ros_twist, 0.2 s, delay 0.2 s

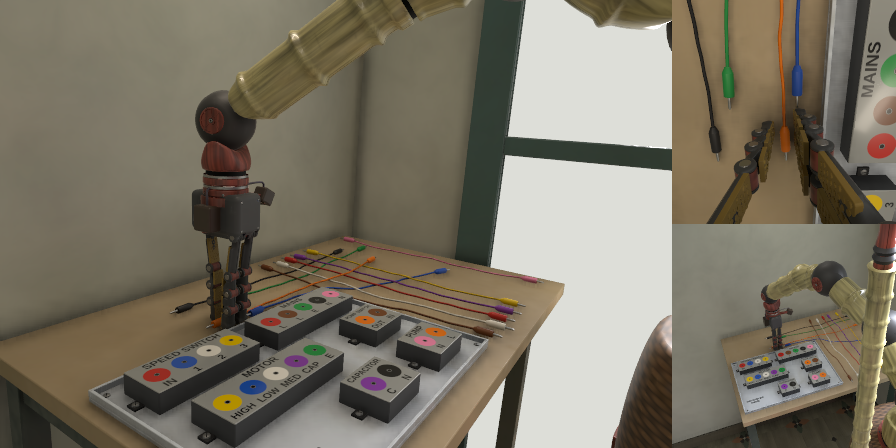R 679 330 21, -1 0 -100, -98 -18 1, 22. Camera 107 736 316, 65 -73 -22, -74 -67 6

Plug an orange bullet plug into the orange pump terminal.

twist: {linear: {x: 0.000, y: 0.000, z: -0.002}, angular: {x: 0.00, y: 0.00, z: 0.00}}
gripper: {position: 0.000}
